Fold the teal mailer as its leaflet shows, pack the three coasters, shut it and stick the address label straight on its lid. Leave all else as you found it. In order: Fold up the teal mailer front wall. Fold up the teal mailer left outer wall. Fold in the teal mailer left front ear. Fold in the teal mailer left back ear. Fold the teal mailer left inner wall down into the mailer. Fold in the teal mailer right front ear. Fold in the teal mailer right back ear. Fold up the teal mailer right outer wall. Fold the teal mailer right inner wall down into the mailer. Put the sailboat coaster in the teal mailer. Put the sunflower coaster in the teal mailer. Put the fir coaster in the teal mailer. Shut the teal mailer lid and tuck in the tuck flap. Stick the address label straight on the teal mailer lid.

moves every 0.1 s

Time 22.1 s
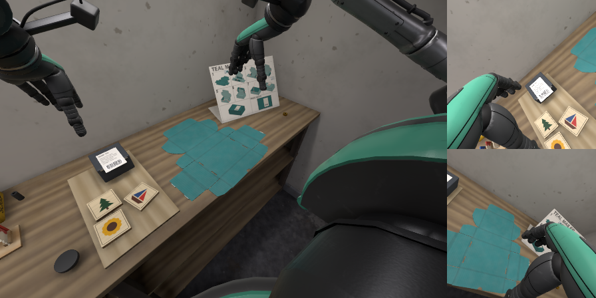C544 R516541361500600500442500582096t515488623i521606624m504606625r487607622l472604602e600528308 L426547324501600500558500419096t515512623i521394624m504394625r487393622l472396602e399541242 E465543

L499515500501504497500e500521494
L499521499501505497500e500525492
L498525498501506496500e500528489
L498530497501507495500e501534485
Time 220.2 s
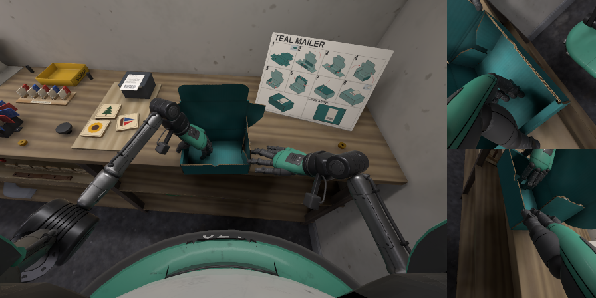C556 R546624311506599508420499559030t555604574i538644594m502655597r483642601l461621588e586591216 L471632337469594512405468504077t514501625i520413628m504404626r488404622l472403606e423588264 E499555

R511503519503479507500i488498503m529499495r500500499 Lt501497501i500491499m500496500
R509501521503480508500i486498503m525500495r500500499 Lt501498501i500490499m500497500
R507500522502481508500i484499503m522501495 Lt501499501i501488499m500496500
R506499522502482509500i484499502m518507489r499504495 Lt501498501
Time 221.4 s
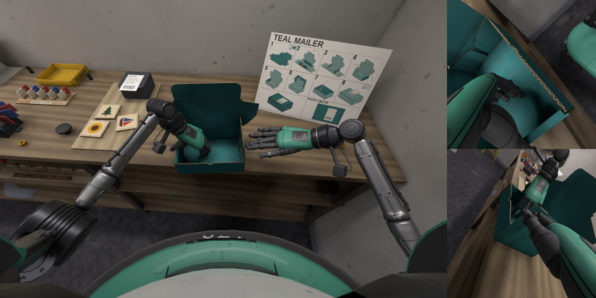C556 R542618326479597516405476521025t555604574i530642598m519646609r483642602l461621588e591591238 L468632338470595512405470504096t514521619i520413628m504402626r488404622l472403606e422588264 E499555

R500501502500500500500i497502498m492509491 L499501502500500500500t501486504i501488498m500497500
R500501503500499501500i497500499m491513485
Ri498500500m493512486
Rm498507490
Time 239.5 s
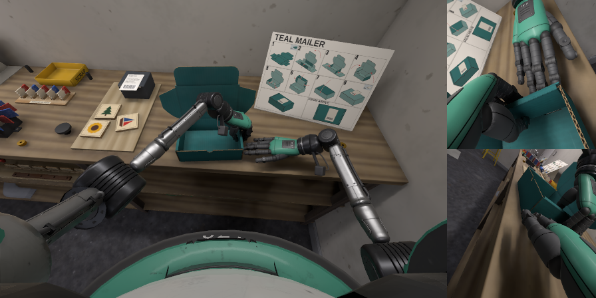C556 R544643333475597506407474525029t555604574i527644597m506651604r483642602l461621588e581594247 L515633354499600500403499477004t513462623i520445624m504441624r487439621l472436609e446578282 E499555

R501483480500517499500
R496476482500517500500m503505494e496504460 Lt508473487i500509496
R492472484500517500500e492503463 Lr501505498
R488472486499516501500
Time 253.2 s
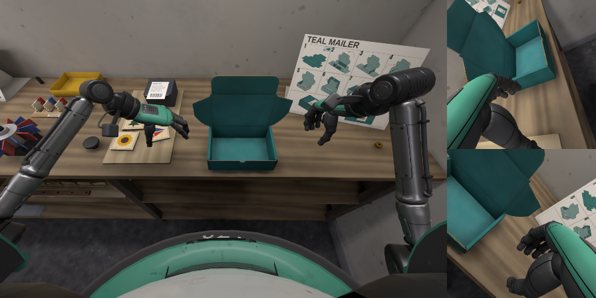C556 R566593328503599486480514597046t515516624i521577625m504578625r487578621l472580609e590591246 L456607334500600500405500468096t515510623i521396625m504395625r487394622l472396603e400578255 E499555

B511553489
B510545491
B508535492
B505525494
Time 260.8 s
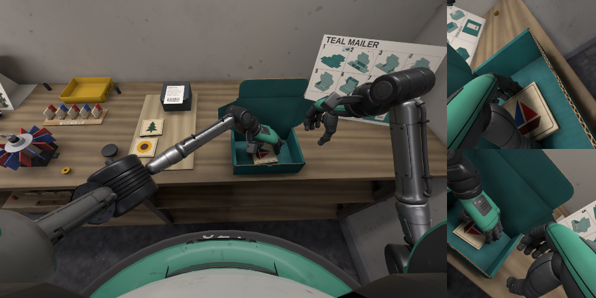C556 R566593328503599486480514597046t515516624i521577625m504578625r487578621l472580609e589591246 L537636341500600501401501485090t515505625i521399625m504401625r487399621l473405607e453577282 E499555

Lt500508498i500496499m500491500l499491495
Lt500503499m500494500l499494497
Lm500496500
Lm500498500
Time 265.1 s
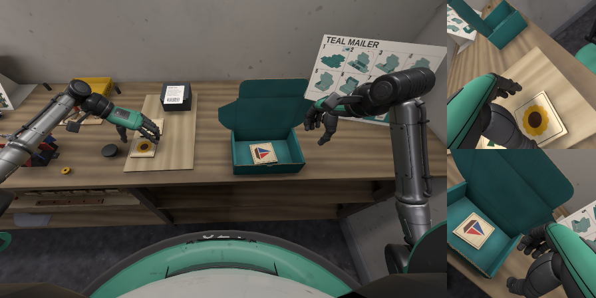C556 R566593328503599486480514597046t515516624i521577625m504578625r487578621l472580609e590591246 L425626345500600500400500498096t515511624i521397625m504396626r487395622l472396603e397568267 E499555

L501526500
L501518500
L499509500
L500503500
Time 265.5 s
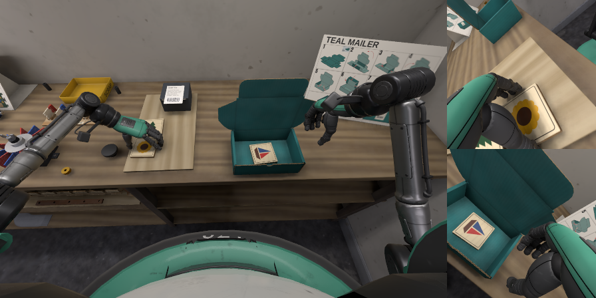C556 R566593328503599486480514597046t515516624i521577625m504578625r487578621l472580609e589591246 L425634345500600500400500498096t515511624i521397625m504396625r487395622l472396603e400570268 E499555

hold
L500501500500500501500t500495501i500501500m500503500r500502500l500502501
Lt500489501i500507500m500508500r500508500l500506503
Lt500486501i500509500m500512500r500512500l500508504
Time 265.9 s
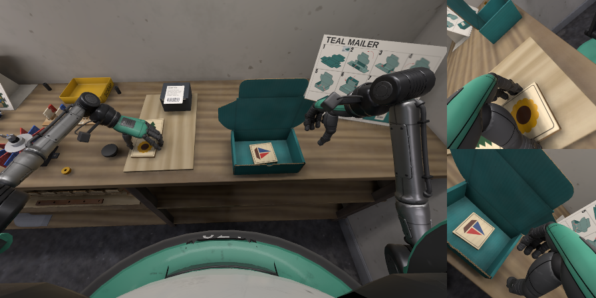C556 R566593328503599486480514597046t515516624i521577625m504578625r487578621l472580609e589591246 L425634345500600500400500499089t515504625i521402626m504398625r487400622l472400605e400570268 E499555

Lt500488500i500508499m500513500r500511500
Lt500499500i500498500m500500501r500504500
Lt500490502i500502502m500499501r501501500
Lt500480502i500508502m500501501r501502500
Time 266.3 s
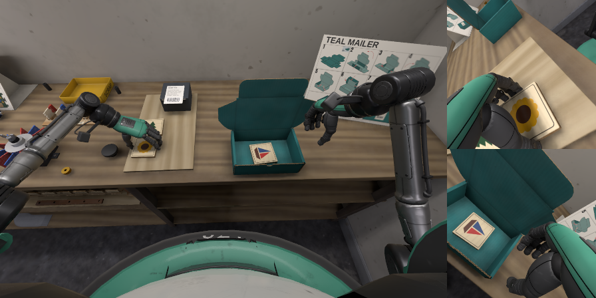C556 R566593328503599486480514597046t515516624i521577625m504578625r487578621l472580609e589591246 L425634345500600501400500498085t515502625i521402626m504402625r487403621l472405607e400570268 E499555

Lt500474501i500512502m500504501r501503500
Lm500505500
Lm500506500r500505501
Li499512501
hold
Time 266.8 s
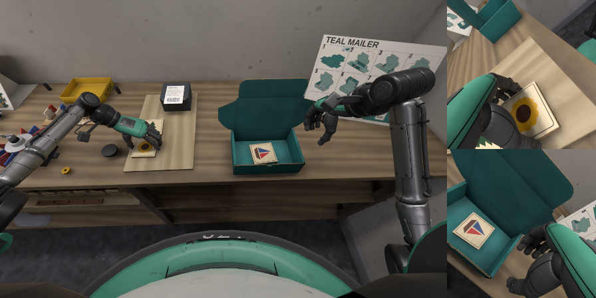C556 R566593328503599486480514597046t515516624i521577625m504578625r487578621l472580609e589591246 L425634345500600501400500498083t515501625i521403626m504402625r487403622l472405607e400570268 E499555

hold
L500487499
L500472499
L500457500e485486496
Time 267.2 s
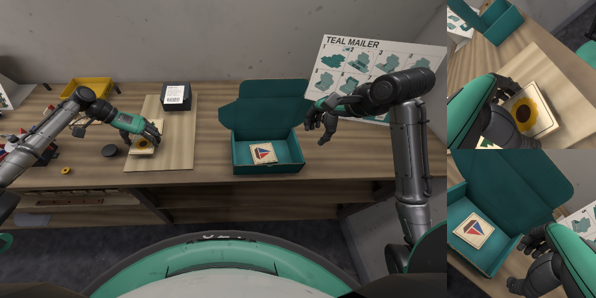C556 R566593328503599486480514597046t515516624i521577625m504578625r487578621l472580609e589591246 L425627345500600500400500498083t516501625i521403626m504403625r487403622l472405607e398569266 E499555

L502452499500499500500
L511457497500496500500t499477500r501504500
L523466494500494500500
L537476491499493500500
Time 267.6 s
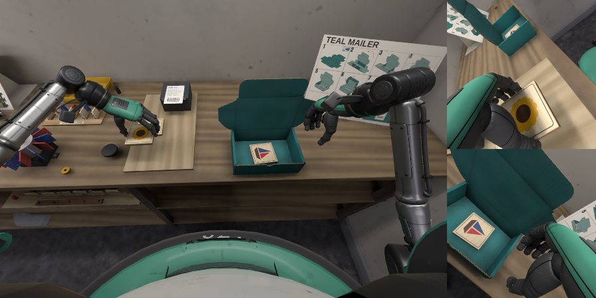C556 R566593328503599486480514597046t515516624i521577625m504578625r487578621l472580609e590590246 L431611344499600501400499493083t515500625i521403626m504402625r487403621l472405607e393564264 E499555

L547480489499494500500
L552484488500494499500
L554487488500494499500
L554490487500494499500
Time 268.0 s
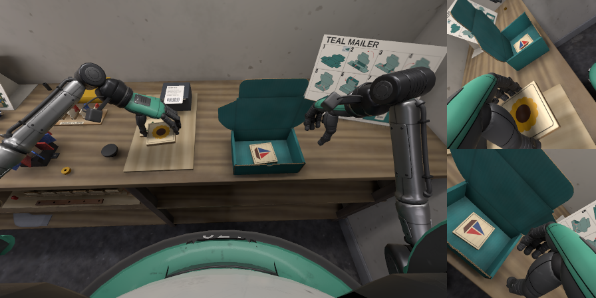C556 R566593328503599486480514597046t515516624i521577625m504578625r487578621l472580609e589590246 L452605339499600500401499484083t515500625i521403626m504402625r487403621l472405607e394566263 E499555

L554493487500495500500
L554496488500494500500
L554498488500493500500t498477500i500512502r500505501
L554500488500493499500
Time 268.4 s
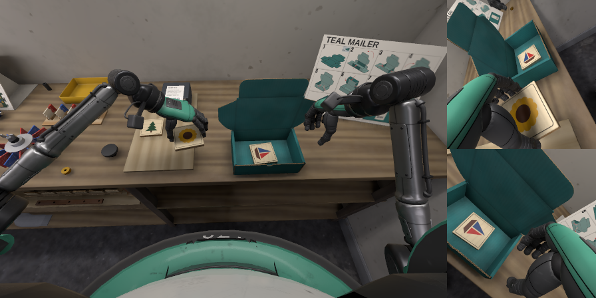C556 R566593328503599486480514597046t515516624i521577625m504578625r487578621l472580609e589590246 L474604334499600500403499475083t515500625i521403626m504402625r487403621l472405607e399570266 E499555

L554501487500493499500
L554502487500493500500
L554502488500493500500
L554503489500492500500
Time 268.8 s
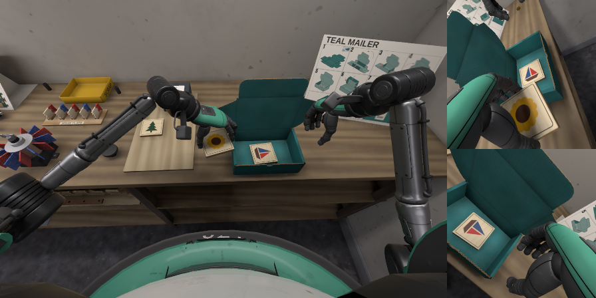C556 R566593328503599486480514597046t515516624i521577625m504578625r487578621l472580609e589590246 L497605330499600500406499465083t514500625i521403626m504402625r487402622l472405607e410576271 E499555

L554504490501493499500
L554505496501498499500
L552506504500504500500
L549507516500509500500
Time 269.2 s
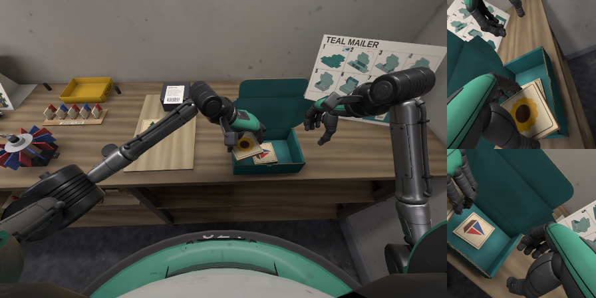C556 R566593328503599486480514597046t515516624i521577625m504578625r487578621l472580609e589591247 L519607329499600500406499465083t514500625i521403626m504402625r487402622l472405607e426579277 E499555

L546509525500512500500
L542516527501513499500
L536526524501512499500t501477500
L524539515501509499500
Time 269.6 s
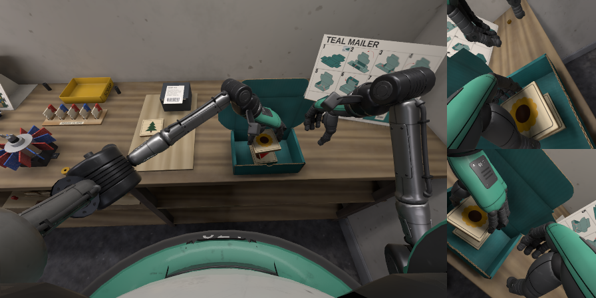C556 R566593328503599486480514597046t515516624i521577625m504578625r487578621l472580609e589590246 L535616339499600500402499481083t514500625i521403626m504402625r487402622l472405607e444575285 E499555

L511546508501506499500
L502542502
L499532501
L499521500
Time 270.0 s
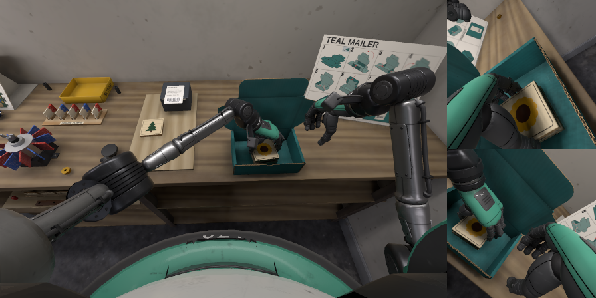C556 R566593328503599486480514597046t515516624i521577625m504578625r487578621l472580609e590590246 L537631340500600500401500485083t515500625i521403626m504402625r487403622l472405607e451577284 E499555

L499513500t500483501i500509501m500504500r501504501
L500506500t500494500i500503500m500501500r500501500
Lt500501500i500499500m500499500r500499500
Lt500501500i500499500m500499500r500499500l500499499
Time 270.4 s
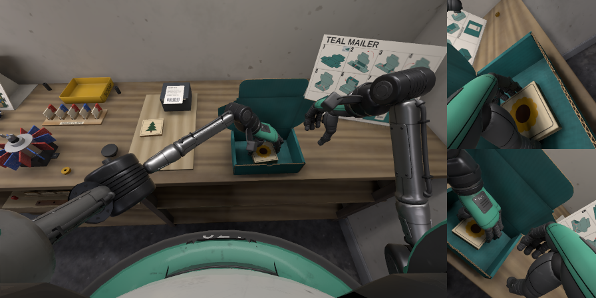C556 R566593328503599486480514597046t515516624i521577625m504578625r487578621l472580609e589591246 L537634340500600501401500485086t515503624i521401626m504401625r487402622l472405607e451577283 E499555

Lt500501500i500501501m500498500r500498500l500498499
Lt500501501i500500501m500497500r500497500l500497499
Lt500506500i500497500m500494500r500494500l500494497
Lt500507499i500493498l500495497
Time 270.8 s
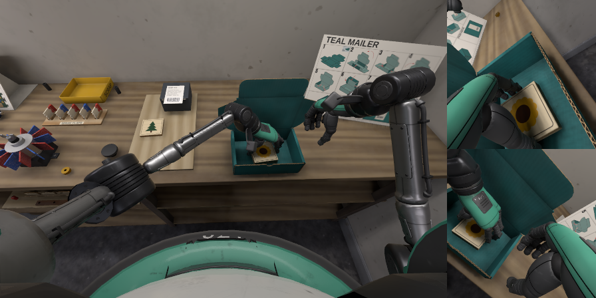C556 R566593328503599486480514597046t515516624i521577625m504578625r487578621l472580609e589591246 L537634340500600501401500485094t515506625i521399626m504397625r487397622l473401605e451577283 E499555

Li500494498m500497500l500496498
Li500497499
Li500501500l499496498
hold
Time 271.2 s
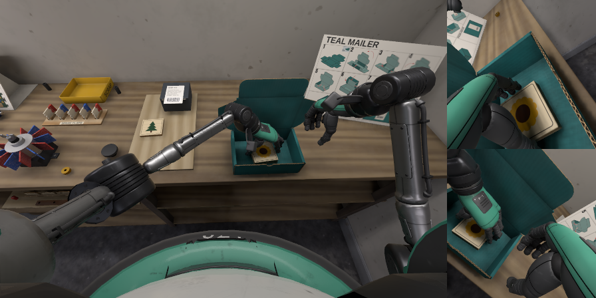C556 R566593328503599486480514597046t515516624i521577625m504578625r487578621l472580609e589591246 L536634340500600501401500485096t515511624i521396625m504395625r487395622l472397603e451577283 E499555

hold
hold
L500478500
L499457499
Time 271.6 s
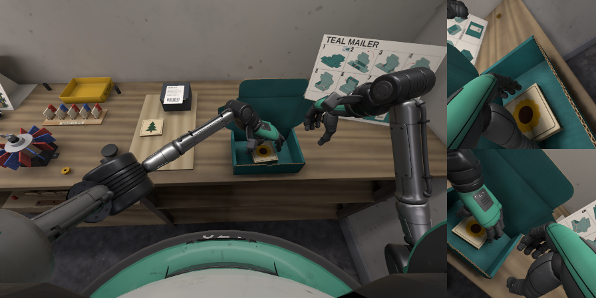C556 R566593328503599486480514597046t515516624i521577625m504578625r487578621l472580609e589591246 L537628340500600501401500485096t515511623i521396624m504395625r487395622l472397603e451577283 E499555

L493447495500497500500
L485452489499494500500t500495501i500506501m500503500r501502500l500502501
L473463481499490500500t500489501i500512501m500509500r501508500l500506503e463503496
L464474475500488500500t500486500i500514500m500512500r500512500l500508504
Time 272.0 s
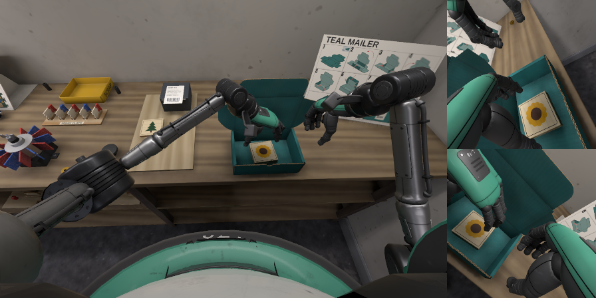C556 R566593328503599486480514597046t515516624i521577625m504578625r487578621l472580609e589590246 L529610335500600501403500475085t515503625i521405626m504401625r488401622l472400605e440576284 E499555

L456485474500487501500t500489500i500506500m500512500r500512500
L453489477499486501500t500506500i500493500m500497500r500497500l500498499
L452493487499484500500t500514499i500489500m500488500r500491500l500493496
L452495498499483500500i500492500
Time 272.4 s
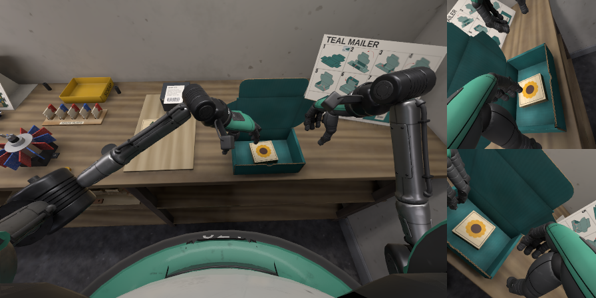C556 R566593328503599486480514597046t515516624i521577625m504578625r487578621l472580609e589590247 L510606327500600501411501455093t515507624i521400625m504399625r488400622l472399604e422579275 E499555

L453496506499482500500i500496500r500493500l500496498
L453496509499481501500i500497499
L454496510499481501500
L454497511500481500500
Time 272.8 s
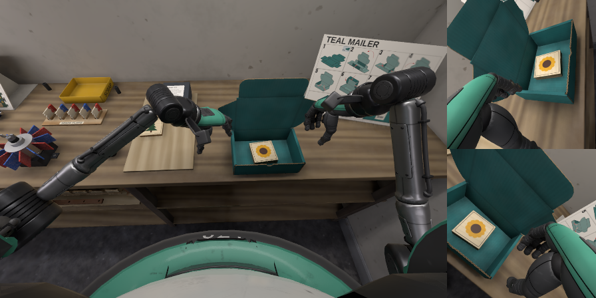C556 R566593328503599486480514597046t515516624i521577625m504578625r487578621l472580609e589590246 L491604331500600500426500433096t515510623i521400626m504395625r488395622l472397603e409578267 E499555

L454498511500481500500
L454498513500481501500
L455498514500482501500
L455499515500482500500
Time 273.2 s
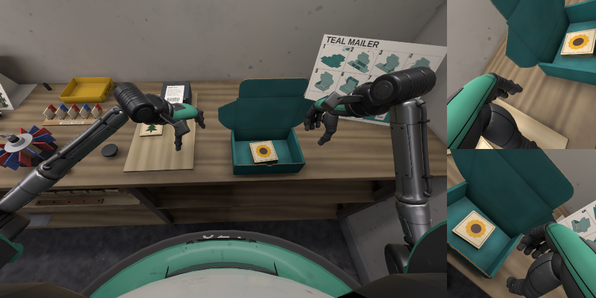C556 R566593328503599486480514597046t515516624i521577625m504578625r487578621l472580609e589590246 L472603336500600501446501416096t515510623i521400626m504395625r488395622l472397603e400575260 E499555

L454501518500481500500
L454503522500481500500
L455506527500482500500
L456507530500483501500
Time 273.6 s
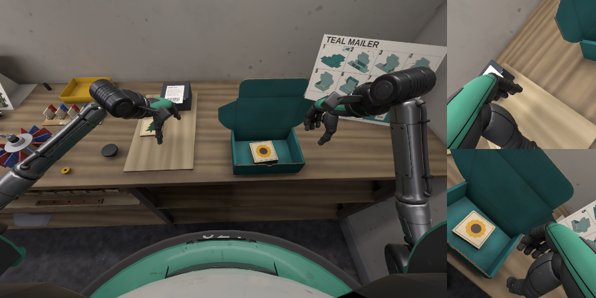C556 R566593328503599486480514597046t515516624i521577625m504578625r487578621l472580609e589591247 L454605345500600501469501405096t515510623i521400626m504395625r488395622l472397603e395572256 E499555

L458509533500483501500
L460510536500483500500
L462511537500484500500
L463511538500484501500
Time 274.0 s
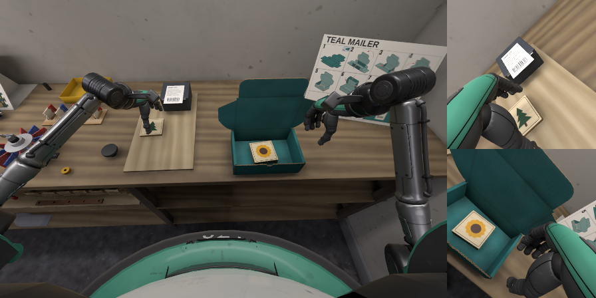C556 R566593328503599486480514597046t515516624i521577625m504578625r487578621l472580609e589590246 L437609360500600500492500400096t515510623i521400626m504395625r488395622l472397603e396572259 E499555

L465512539501485501500
L468512537501486500500
L480508524501491500500
hold
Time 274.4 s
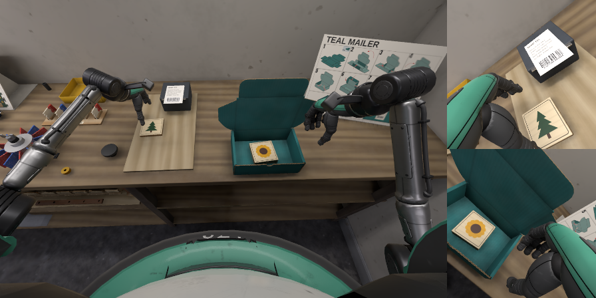C556 R566593328503599486480514597046t515516624i521577625m504578625r487578621l472580609e590590246 L426613371500600500509500400096t515510623i521400626m504395625r488395622l472397603e402572266 E499555

L500500501
hold
L500503499
L501522499500499500500
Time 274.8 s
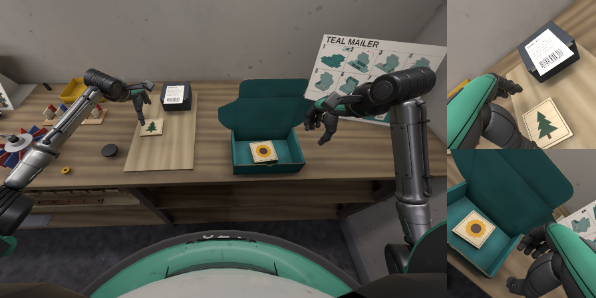C556 R566593328503599486480514597046t515516624i521577625m504578625r487578621l472580609e589590247 L426614372500600501509501400096t515510623i521400626m504395625r488395622l472397603e402573266 E499555

L501541499
L501546499
L500537500
L500526500
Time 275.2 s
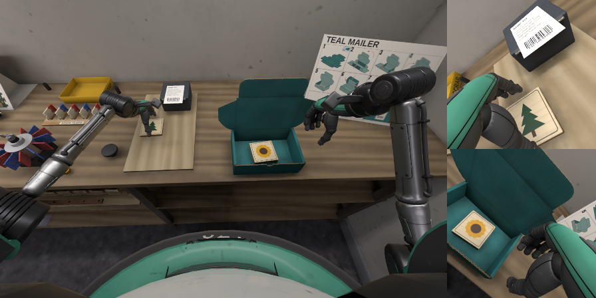C556 R566593328503599486480514597046t515516624i521577625m504578625r487578621l472580609e589590246 L426631371500600500510500400096t515510623i521400626m504395625r488395622l472397603e405577265 E499555

L500518499
L500509500
L500503500500499501500
hold
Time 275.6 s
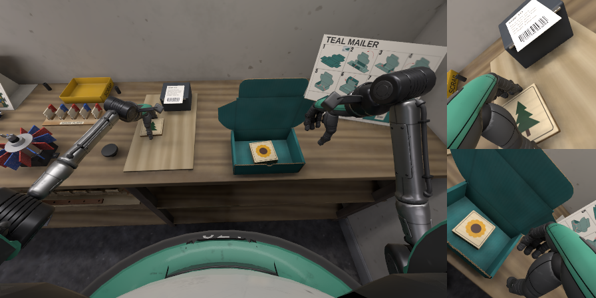C556 R566593328503599486480514597046t515516624i521577625m504578625r487578621l472580609e589591247 L426634372499600501510501401096t515510623i521400626m504395625r488395622l472397603e407578265 E499555

Lt500494501i500498499m500504500r500502500l500502501
Lt500488501i500504499m500510500r500507500l500506503
Lt500485500i500507499m500513500r500511500l500508504
Lt500489500i500507499m500514501r500511500
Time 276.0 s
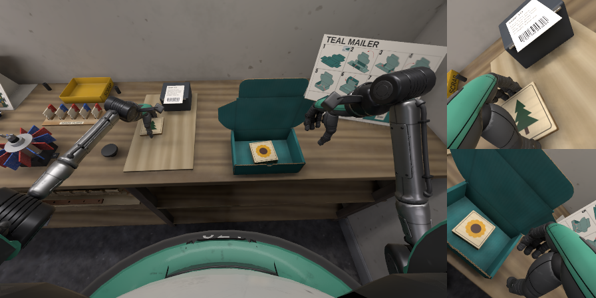C556 R566593328503599486480514597046t515516624i521577625m504578625r487578621l472580609e589591246 L426634372499600501510501401084t515502624i521403625m504402624r488403622l472403606e407578265 E499555

Lt500496501i500499501m500500501r500503500l500502501
Lt500487502i500504503m500501501r500501500
Lt499477502i500510503m500503501r500502500
Lt500476501i500513502m500504501
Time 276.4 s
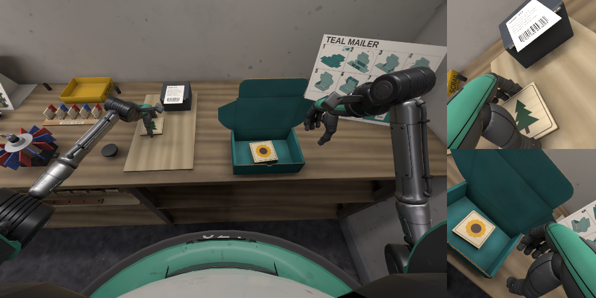C556 R566593328503599486480514597046t515516624i521577625m504578625r487578621l472580609e589591247 L426634372499600501510501401084t515501625i521401626m504402625r487402622l472404607e407578265 E499555

Lm500505500
Lt500477500
Lr500504501
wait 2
L500487499
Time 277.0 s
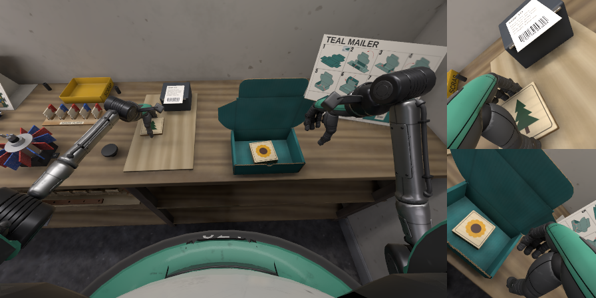C556 R566593328503599486480514597046t515516624i521577625m504578625r487578621l472580609e589591247 L426634372499600501510501401083t515500625i521402626m504402625r487402622l472404607e407578265 E499555

L500471499t499477500r501503500
L499456501500501499500e487487502
L500454500500503499500
L502461498500509500500
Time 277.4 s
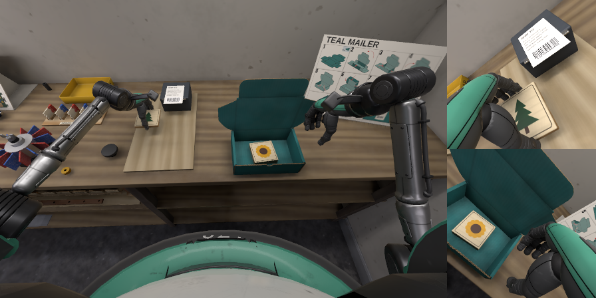C556 R566593328503599486480514597046t515516624i521577625m504578625r487578621l472580609e589590246 L426620371500600501509501400083t515500625i521402626m504402625r488402622l472404607e403574265 E499555

L504474495500516500500
L506482492500519500500
L509485489500520500500
L513486484500520500500
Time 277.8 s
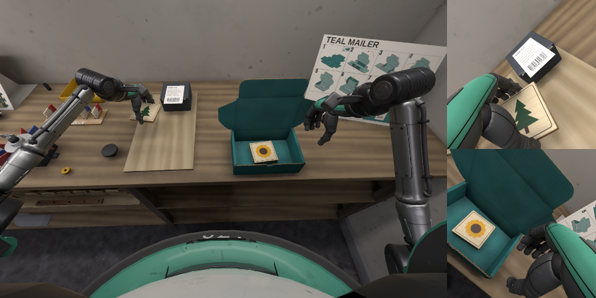C556 R566593328503599486480514597046t515516624i521577625m504578625r487578621l472580609e589591246 L429611368499600501484501401083t515500625i521402626m504402625r488402621l472404607e398570264 E499555

L515487480499520500500
L519488476499520500500
L522490474500520500500
L525491470500519499500
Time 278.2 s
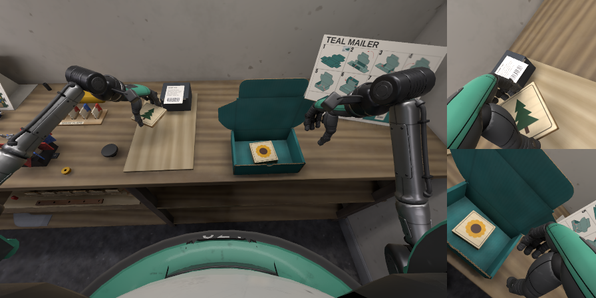C556 R566593328503599486480514597046t515516624i521577625m504578625r487578621l472580609e589591246 L436606359499600501457500410083t515500625i521402626m504402625r488402621l472404607e394568260 E499555

L527493467499519499500
L530493464499520500500
L533495460499520500500
L535496458500519500500t501478501i499513502r500504501
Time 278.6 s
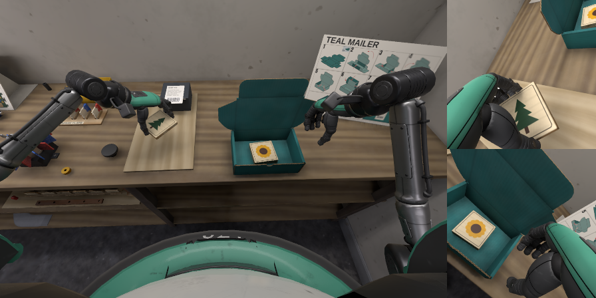C556 R566593328503599486480514597046t515516624i521577625m504578625r487578621l472580609e589591246 L448603345499600501434500425083t515500625i521402626m504402625r488402621l472404607e390567256 E499555

L536497456499518499500
L537498456499518499500
L534499459499516500500
L522500473500510500500
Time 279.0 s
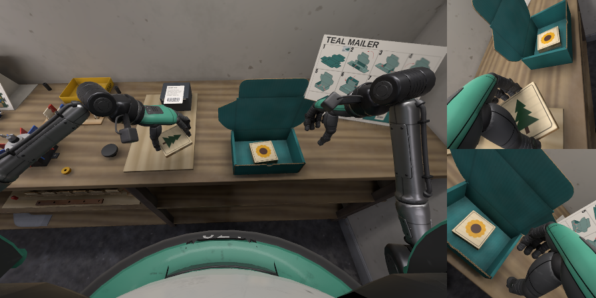C556 R566593328503599486480514597046t515516624i521577625m504578625r487578621l472580609e589591246 L463602328499600501417500444083t515500625i521402626m504402625r488402622l472404607e389567252 E499555

hold
hold
L499500501499500500500
hold
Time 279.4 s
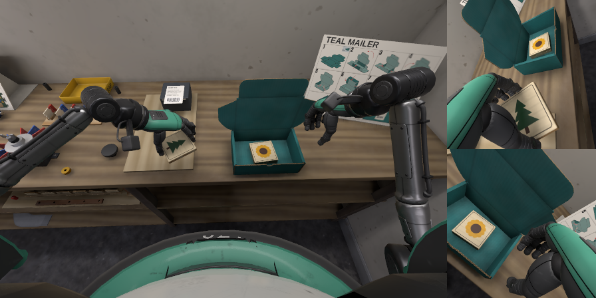C556 R566593328503599486480514597046t515516624i521577625m504578625r487578621l472580609e590591246 L465602325500600501415500447083t515500625i521402626m504402625r488402622l472404607e389567252 E499555

hold
hold
B499495500
B498486500
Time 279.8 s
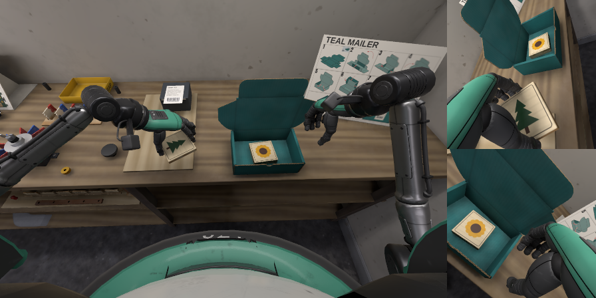C556 R567593328503599486480514597046t515516624i521577625m504578625r487578621l472580609e590590246 L465603325500600500415500447083t515500625i521402626m504402625r488402622l472404607e389567252 E499555

B497474500
B496465501
B494458501
B493453501
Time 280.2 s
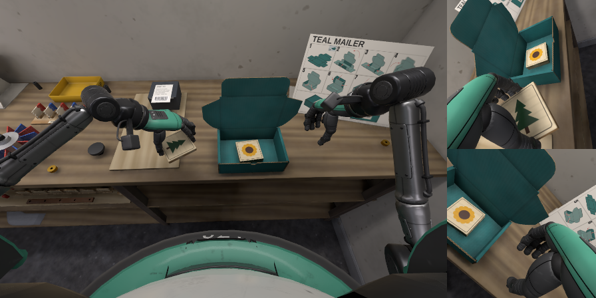C556 R566593328503599486480514597046t515516624i521577625m504578625r487578621l472580609e587590247 L465603325500600500415500447083t515500625i521402626m504402625r488402622l472404607e386567252 E499555

B493450500
B493450501
B494453501
B494458501
